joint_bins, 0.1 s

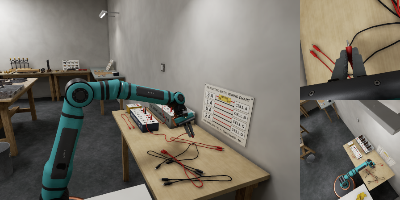R joints 7 12 93 -32 65 -72, 805 -198 121, 15 -50 -85, -95 15 -26, 10. Camera 76 -890 619, 51 81 -28, 85 -53 1

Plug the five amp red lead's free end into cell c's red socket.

121 127 125 124 127 153 0
